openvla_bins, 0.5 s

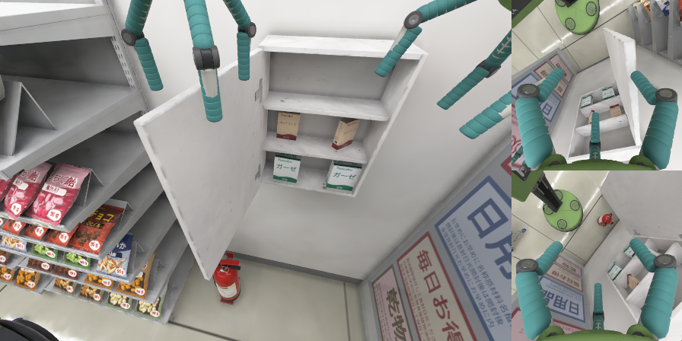R 182 -71 219, -38 66 65, -80 -59 13, 102. L -53 -82 218, 0 73 68, -98 -14 16, 102. Camera 409, 0 -73 -68

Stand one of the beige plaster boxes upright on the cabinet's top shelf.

112 122 175 121 121 198 255 128 128 128 128 128 128 255
